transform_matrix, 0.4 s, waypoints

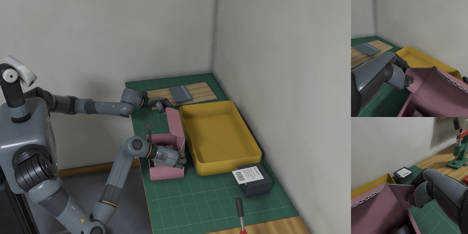R 617 -110 921, 65 43 -62, 56 -83 0, 0, tips 16 39 122, 24 52 123, 6 55 124, -14 60 120. L 665 173 922, 49 -62 -61, -78 -62 1, 0, tips 16 -41 122, 24 -54 123, 6 -58 124, -14 -60 121. Base. Camera 266 -1124 1912, 25 77 -59, 95 -31 0
right matrix: 0.517 0.558 0.649 0.617 0.351 -0.830 0.434 -0.110 0.781 0.004 -0.625 0.921; gripper: 0.000; thumb: 0.016 0.039 0.122; index: 0.024 0.052 0.123; middle: 0.006 0.055 0.124; ring: -0.014 0.060 0.120
left matrix: 0.387 -0.782 0.489 0.665 -0.477 -0.623 -0.619 0.173 0.789 0.006 -0.614 0.922; gripper: 0.000; thumb: 0.016 -0.041 0.122; index: 0.024 -0.054 0.123; middle: 0.006 -0.058 0.124; ring: -0.014 -0.060 0.121
base: 0.000 0.000 0.000

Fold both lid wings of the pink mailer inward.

right matrix: 0.578 0.368 0.728 0.605 0.231 -0.930 0.286 -0.085 0.782 0.003 -0.623 0.921; thumb: 0.020 0.057 0.114; index: 0.023 0.040 0.118; middle: 0.006 0.047 0.120; ring: -0.014 0.058 0.120
left matrix: 0.480 -0.633 0.607 0.646 -0.382 -0.774 -0.505 0.152 0.790 0.010 -0.614 0.922; thumb: 0.020 -0.063 0.112; index: 0.023 -0.042 0.118; middle: 0.006 -0.050 0.121; ring: -0.014 -0.056 0.119
